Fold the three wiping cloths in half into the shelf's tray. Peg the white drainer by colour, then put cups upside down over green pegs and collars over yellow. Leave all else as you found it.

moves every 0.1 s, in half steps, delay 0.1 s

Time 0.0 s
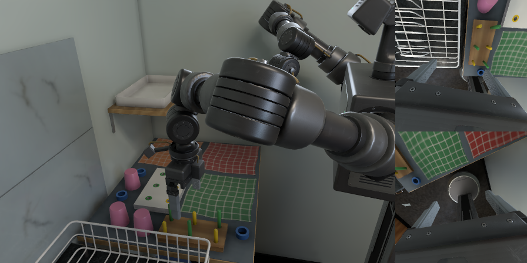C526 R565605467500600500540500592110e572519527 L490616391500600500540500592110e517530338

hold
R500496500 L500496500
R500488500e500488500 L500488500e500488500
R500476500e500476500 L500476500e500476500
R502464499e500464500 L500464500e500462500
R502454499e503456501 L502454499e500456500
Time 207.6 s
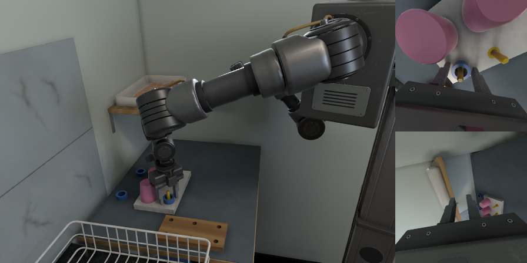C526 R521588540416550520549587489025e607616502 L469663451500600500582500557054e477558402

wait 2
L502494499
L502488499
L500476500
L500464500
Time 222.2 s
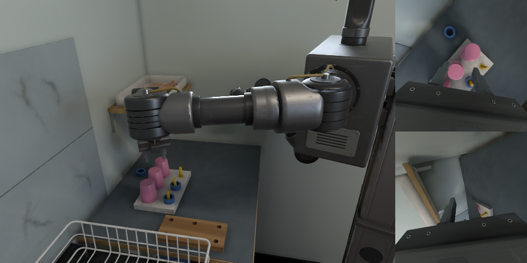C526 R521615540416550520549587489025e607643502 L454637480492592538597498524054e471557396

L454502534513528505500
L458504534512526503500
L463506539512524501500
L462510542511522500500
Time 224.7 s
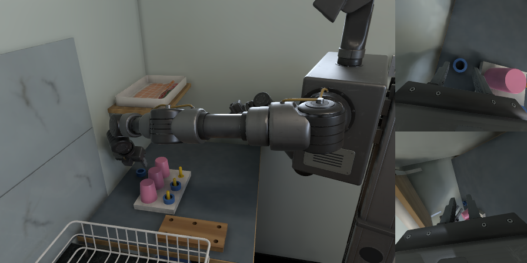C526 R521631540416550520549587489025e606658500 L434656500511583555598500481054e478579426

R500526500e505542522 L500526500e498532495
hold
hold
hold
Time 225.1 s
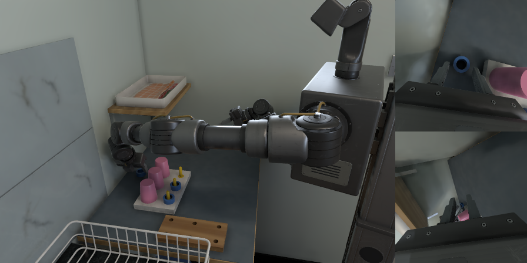C526 R520637540416550520549586489025e607666503 L434662500511583555598500481054e478585425

hold
hold
L499504503
L501508506
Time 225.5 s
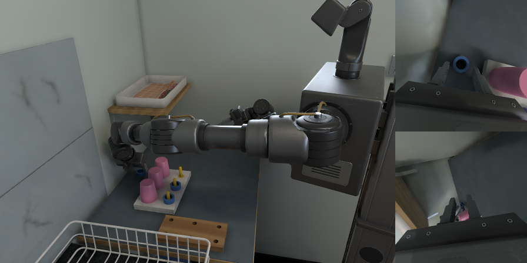C526 R521637540416550520549587489025e607665502 L434662500511583555598500481054e478585425

L501512508
L502516510
L502516510
L503516512
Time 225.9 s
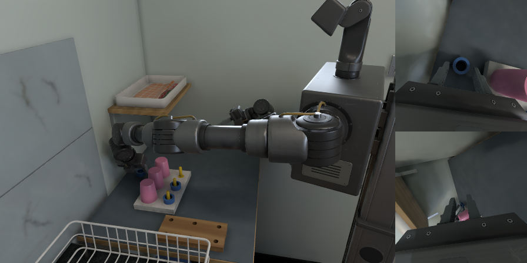C526 R521637540416550520549587489025e607665503 L434664501511583555598500480054e479587428

L502514510
L501512506
hold
L501502502
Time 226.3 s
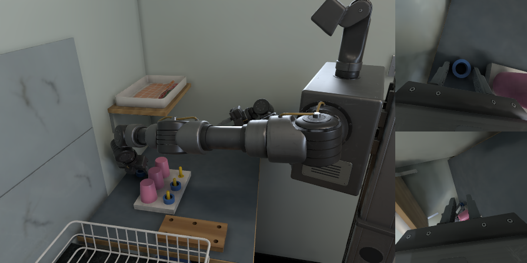C526 R521637540416550520549587489025e607665503 L434667503511583555598500481054e481590431

hold
hold
hold
L500500500500500500495
hold
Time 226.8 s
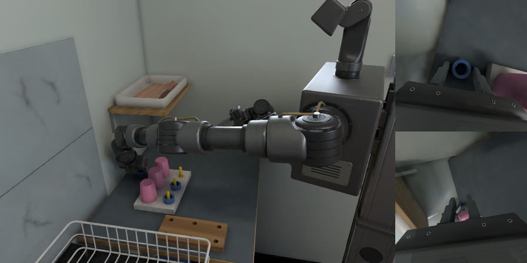C526 R521637540416550520549587489025e607665503 L434667503511583555598500481054e481590432

hold
L500500500500500500495
hold
L500500500500500500495
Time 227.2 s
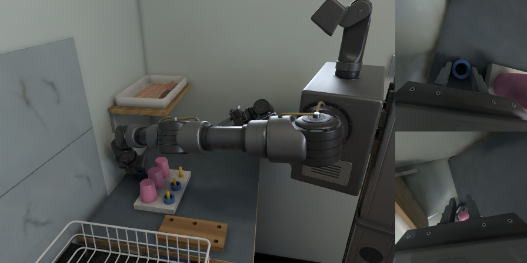C526 R521637540416550520549587489025e607665502 L434667503511583555598500481044e481590432

hold
L500500500500500500495
hold
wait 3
L499494498
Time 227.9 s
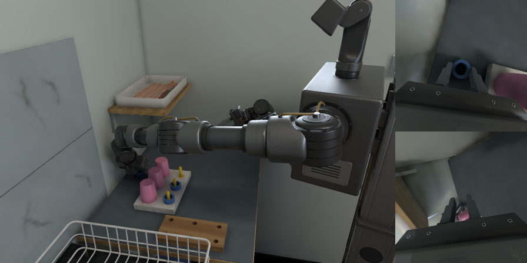C526 R521637540416550520549587489025e607665502 L434667503511583555598500481040e481590432

L499490498
L499480498
L501472497
L501462497
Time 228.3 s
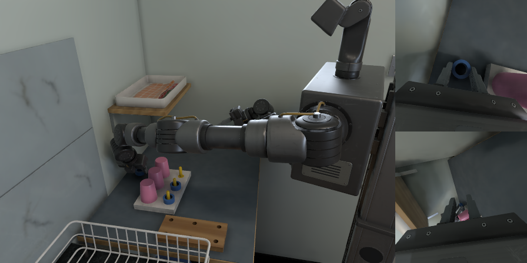C526 R521637540416550520549587489025e607665502 L434665503511583555598500481040e481589431

L500456496500502500500
L499452494
L500450491500500500500
L500446487500498500500
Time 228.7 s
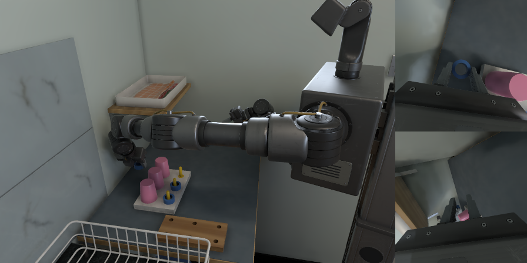C526 R521637540416550520549587489025e607665502 L434656502511583555598500480040e478583427

L502440481500498500500
L507434477500496500500
L516432473500494500500
L534448474499484498500
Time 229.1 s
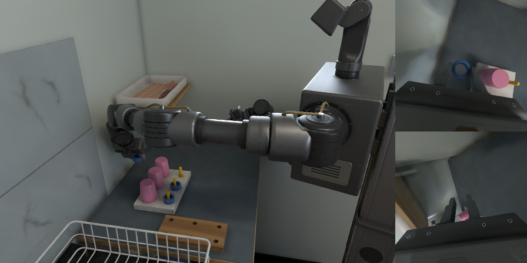C526 R521637540416550520549587489025e607665502 L435644498509583555598501483040e475575418

L553468476499474498500e481490405
L569486477500468500500e488502406
L576492479502466499500
L580496479502466499500
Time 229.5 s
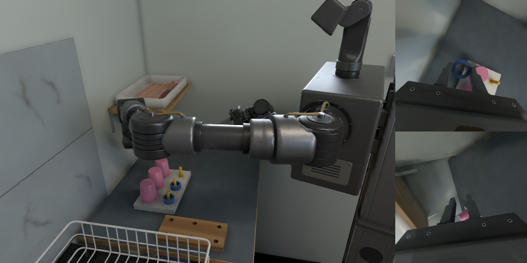C526 R521637540416550520549587489025e607665502 L445638493499583556600501501040e471572401

L581498481500466500500
L580504483500466500500
L577512487499466498500
L573522491499468498500e500506515
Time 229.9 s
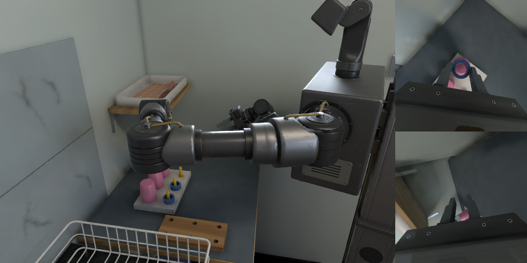C526 R521637540416550520549587489025e607665502 L461638489485583554597501525040e471575391

L569528497499472498500e500506529
L564532500500476500500e501510535
L553532500500480500500
L538532500500486500500
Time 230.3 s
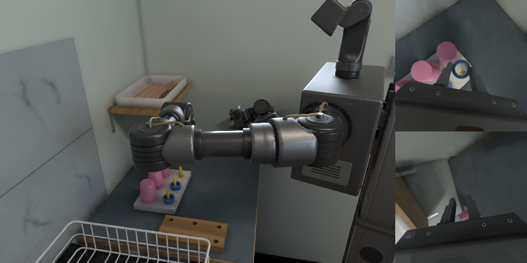C526 R521637540416550520549587489025e607666503 L473643489477583551591500541040e471576395

L522532501500490500500
L509534500
L504538500
L500540500
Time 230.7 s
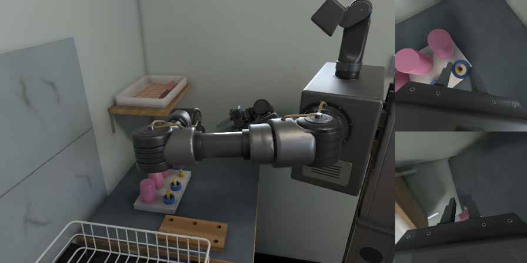C526 R521637540416550520549587489025e607666503 L478650489473583549588500548040e471580400

L500538500
L499534498
L502532499
L502524499
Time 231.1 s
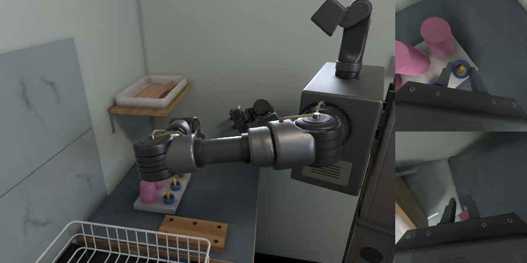C526 R521637540416550520549587489025e607666503 L478657489473583549588500548040e472586399

L500514500
L500506500
hold
L500500500
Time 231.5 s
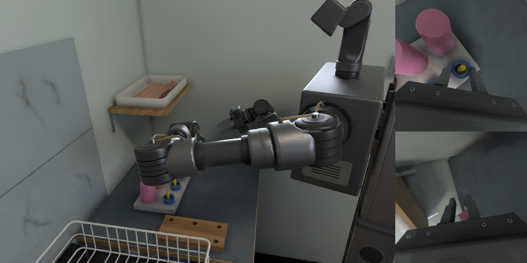C526 R521637540416550520549587489025e607666503 L478661489473583549588500548040e472589399

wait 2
L500500500
L500502500
L500504500
L500504500
L500504500
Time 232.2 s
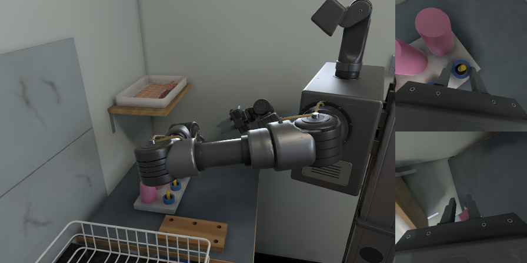C526 R521637540416550520549587489025e607666503 L478661489473583549588500548040e472590399

L500504500
L502506499
hold
L500500500
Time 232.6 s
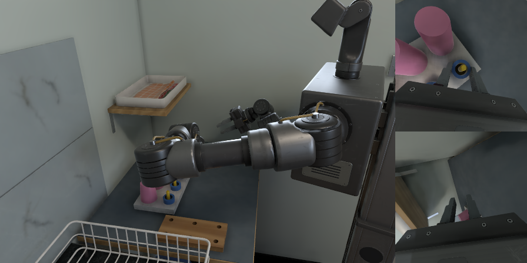C526 R521637540416550520549587489025e607666503 L478662489473582550588500548040e473590398

L500500500
hold
hold
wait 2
L500500500500500500514
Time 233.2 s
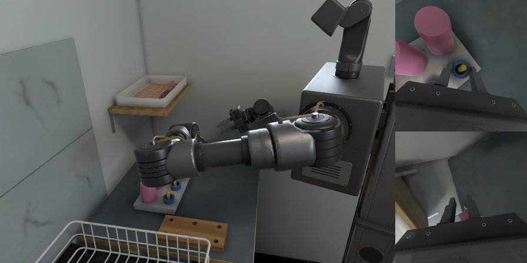C526 R521637540416550520549587489025e607666503 L478662489473583549588500548040e473590399

hold
hold
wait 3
L502496499
L503488497
